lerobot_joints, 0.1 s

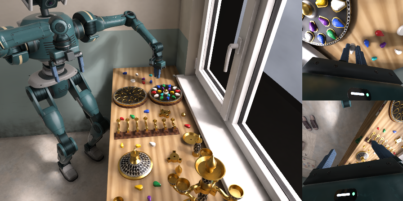R joints 113 38 -91 108 -68 97 -108, 396 -128 1060, 0 0 -100, 0 100 0, 110. L joints 90 87 -117 93 -92 63 -85, 354 527 770, 1 0 -100, -100 3 -1, 19. Torso joints 348. Base. Camera 1205 -528 1505, -53 62 -57, 76 65 0
{"right_j1.pos": 113.5, "right_j2.pos": 38.0, "right_j3.pos": -90.8, "right_j4.pos": 108.4, "right_j5.pos": -68.0, "right_j6.pos": 96.9, "right_j7.pos": -108.3, "right_grip.pos": 100, "left_j1.pos": 89.7, "left_j2.pos": 86.9, "left_j3.pos": -116.6, "left_j4.pos": 93.2, "left_j5.pos": -91.9, "left_j6.pos": 62.8, "left_j7.pos": -85.2, "left_grip.pos": 17, "t1.pos": 347.6, "forward.pos": 0.0, "left.pos": 0.0, "turn_left.pos": 0.0}

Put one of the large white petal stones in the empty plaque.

{"right_j1.pos": 113.5, "right_j2.pos": 38.0, "right_j3.pos": -90.8, "right_j4.pos": 108.4, "right_j5.pos": -68.0, "right_j6.pos": 96.9, "right_j7.pos": -108.3, "right_grip.pos": 100, "left_j1.pos": 88.3, "left_j2.pos": 86.2, "left_j3.pos": -115.6, "left_j4.pos": 102.9, "left_j5.pos": -97.0, "left_j6.pos": 63.0, "left_j7.pos": -77.0, "left_grip.pos": 10, "t1.pos": 347.6, "forward.pos": -0.1, "left.pos": -0.1, "turn_left.pos": 0.0}
